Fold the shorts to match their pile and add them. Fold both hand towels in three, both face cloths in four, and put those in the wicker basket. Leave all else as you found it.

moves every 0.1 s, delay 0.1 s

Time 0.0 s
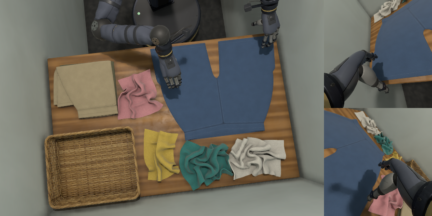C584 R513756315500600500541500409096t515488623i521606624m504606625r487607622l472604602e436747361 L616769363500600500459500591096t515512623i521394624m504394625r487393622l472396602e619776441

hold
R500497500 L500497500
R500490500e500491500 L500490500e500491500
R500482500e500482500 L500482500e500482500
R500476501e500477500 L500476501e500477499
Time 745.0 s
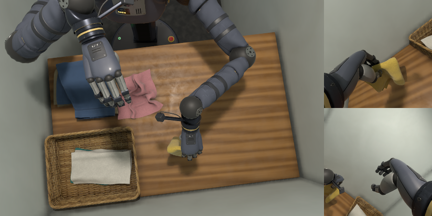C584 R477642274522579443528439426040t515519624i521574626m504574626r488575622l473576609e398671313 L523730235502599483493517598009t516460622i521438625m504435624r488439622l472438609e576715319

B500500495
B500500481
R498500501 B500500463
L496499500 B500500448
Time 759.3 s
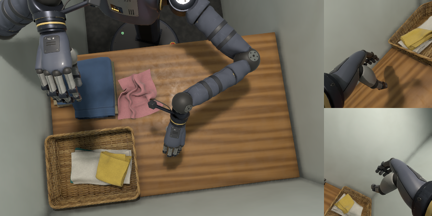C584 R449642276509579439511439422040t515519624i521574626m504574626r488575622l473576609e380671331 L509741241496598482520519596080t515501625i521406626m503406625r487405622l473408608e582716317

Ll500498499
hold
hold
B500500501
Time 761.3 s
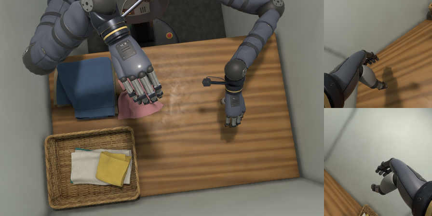C584 R495642276530579446538439431040t515519624i521574626m504574626r488575622l473576609e411671304 L566742268503598483484518597080t515501625i521406626m503406625r487405622l473407608e606716366

hold
hold
R497506498501500500500 L491503500500501500500
R495512495502501501500 L481506500499503500500
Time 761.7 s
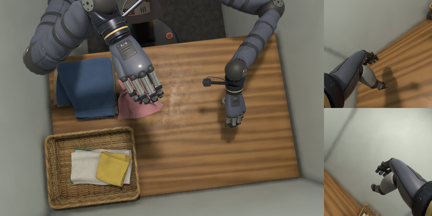C584 R495642277530579446538439431040t515519624i521574626m504574626r488575622l473576609e411671304 L566742268503598483484518597080t515501625i521406626m503406625r487405622l473407608e606716366

R492519491503502501500 L469511500499505500500
R490525489503502501500 L461514500499507500500
R489528489504502502500 L458515499499508500500
R488529489504502502500 L458515499499508500500
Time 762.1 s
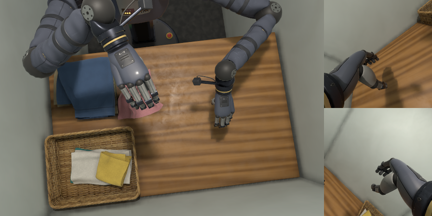C584 R492650274528581449538442428040t515519624i521574626m504574626r488575622l473576609e408676302 L554746268502598481491519598080t515501625i521406626m503406625r487405622l473407608e604718362

R489529488504502502500 L458516500499508500500
R489530488505502502500 L458516500498508500500e488510481
R488530487505502502500 L458516500498509500500
R487532487505502502500 L459516501499509500500
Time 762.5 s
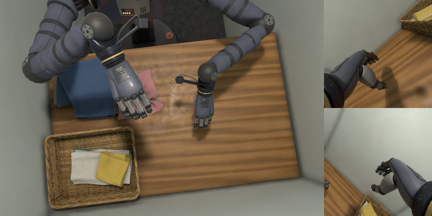C584 R487663269524585453537447423040t515519624i521574626m504574626r488575622l473576609e403684299 L536753268499598479503521598080t515501625i521406626m503406625r487405622l473407608e599723353

R487534486505503503500 L459518501499510501500
R486536485506503503500e485517500 L460519501498511501500
R486537485506503503500 L464519501498510500500
R485538485506503502500 L467519501499508500500e485512486
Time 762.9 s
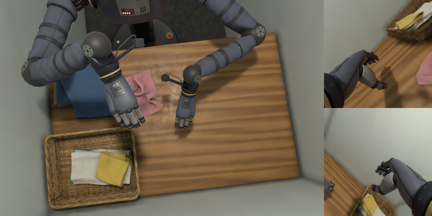C584 R482677263519589459536455418040t515519624i521574626m504574626r488575622l473576609e397692299 L518761268496597478517523596080t515501625i521406626m503406625r487405622l473407608e593730346

R485539485505503502500 L468519501499505500500e484512486
R486539484505502503500 L470519501499503500500
R485538484506502503500 L472519501500502500500
R485538484506503503500 L474519502500502500500
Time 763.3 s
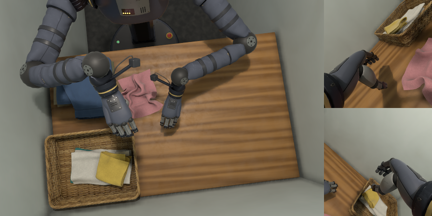C584 R475694256515593466534463414040t515519624i521574626m504574626r488575622l473576609e391701299 L504769268494597476526524594080t515501625i521406626m503406625r487405622l473407608e586735340

R486539484506503502500 L477518501500502500500
R486538485506503502500 L481518502500502500500
R488531488505503502500 L487515502500502501500
R492521492503502502500 L493510501500502501500
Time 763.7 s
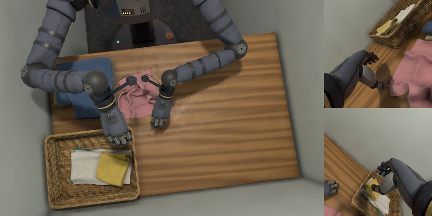C584 R469711250510596474531473409040t515519624i521574626m504574626r488575622l473576609e387710301 L494777269494597477528524593080t515501625i521406626m503406625r487405622l473407608e579741336

R496511496 L498505501
L500501501
hold
hold
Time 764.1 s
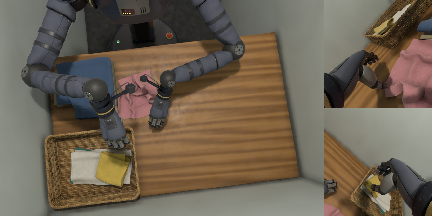C584 R466717247508597477530476408040t515519624i521574626m504574626r488575622l473576609e385713301 L492780269492597477530524592080t515501625i521406626m503406625r487405622l473407608e578743337

L500502500
L501504500
L501507501
L501509501
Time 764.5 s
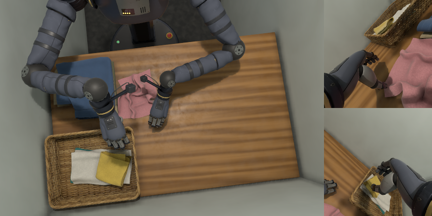C584 R466717247508597477530476408040t515519624i521574626m504574626r488575622l473576609e385713301 L493781269492597477530524592080t515501625i521406626m503406625r487405622l473407608e578744337

L501510501e501501502
L502510501
L502508501
L501506501
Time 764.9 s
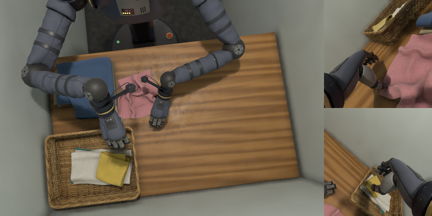C584 R466717248508597477530475408040t515519624i521574626m504574626r488575622l473576609e385713301 L493785270492597477530524592080t515501625i521406626m503406625r487405622l473407608e578745338

hold
hold
hold
L505502501500499500500t500501500
L511502502
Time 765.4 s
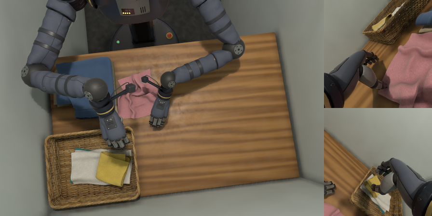C584 R466717248508597477530475408040t515519624i521574626m504574626r488575622l473576609e385713301 L493786270492597477530524592079t515500625i521406626m503406625r487405622l473407608e578745338

L519502502500498500500
L525502501500497500500
L527502499t499502499
L526502497499498499500t498502499
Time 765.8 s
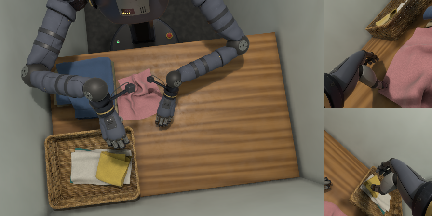C584 R466717248508597477530475408040t515519624i521574626m504574626r488575622l473576609e385713301 L502786270493597477527524593079t516500625i521406626m503406625r487405622l473407608e582744342

L526502495499497499500
L526501494500497500500e513491510
L526501493500497500500
L525501492500497500500t497501500
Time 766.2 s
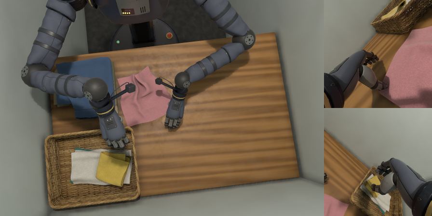C584 R466717248508597477530475408040t515519624i521574626m504574626r488575622l473576609e385713301 L512786268494597477523524594081t516501624i521406626m503406625r487405622l473407608e588741347

L524501490500497500500
L524501489499496500500
L523501487499496500500
L523502486500497500500
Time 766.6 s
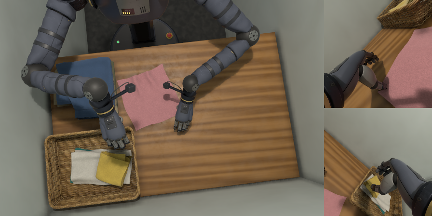C584 R466717248508597477530475408040t515519624i521574626m504574626r488575622l473576609e385713301 L522786264495597476518524595082t515502624i521406626m503406625r487405622l473406608e591739350

L522502485500497500500t499499501
L521501484499497500500
L519501482499497500500t499498501
L519502481499497499500t499497500
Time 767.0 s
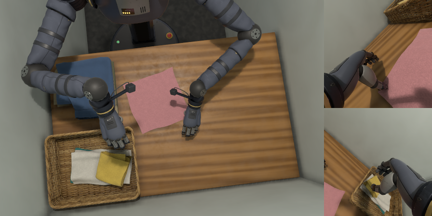C584 R466717248508597477530475408040t515519624i521574626m504574626r488575622l473576609e385713301 L531786258496597477514524596082t515503625i521406626m503406625r487405622l473406608e593737350

L516502480499497500500e497496493
L515502479500497500500t499497500
L515501478500498500500t499497500
L514501478499498500500t499497500
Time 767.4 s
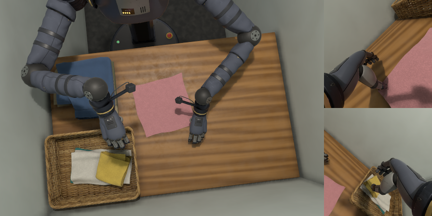C584 R466717248508597477530475408040t515519624i521574626m504574626r488575622l473576609e385713301 L538786249497597477510523597081t515501624i521406626m503406625r487405622l473406607e592735347

L514501477499498500500
L513501477499498500500
L513501477499498500500
L512501478499498499500
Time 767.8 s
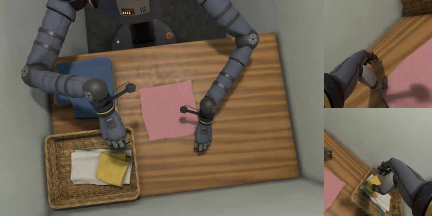C584 R466717248508597477530475408040t515519624i521574626m504574626r488575622l473576609e385713301 L544786239498597477507523597079t514500624i521406626m503406625r487405622l473406607e589734343

L512501478499498499500t500499500
L511501478499498500500
L509501481499498500500
L507501486
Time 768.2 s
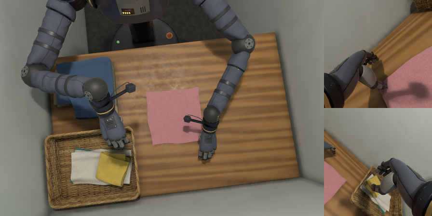C584 R466717248508597477530475408040t515519624i521574626m504574626r488575622l473576609e385713301 L549786230499597477504523597080t515500624i521406626m503406625r487405622l473406607e584734338

L504501493
hold
Lt500499501
hold
R501501500t500497500i500503500m500503500r500503500l500503500 L500500500
